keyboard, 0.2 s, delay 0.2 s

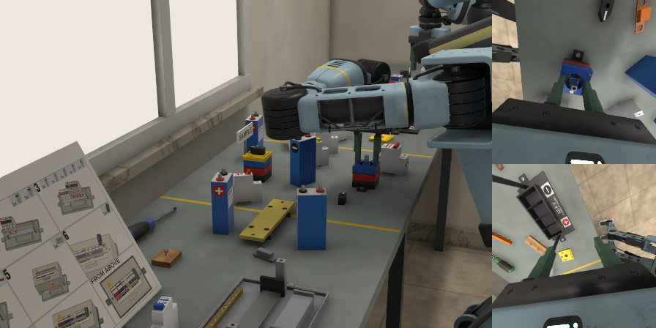R 533 408 1971, -1 100 0, 80 0 -60, 74. L 285 541 1541, 0 100 0, -92 0 39, 33. Base. Camera 1470, -1 34 94, 100 2 0

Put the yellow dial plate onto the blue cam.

R> a38 f8 s19 q1 z6 L> a23 r26 s22
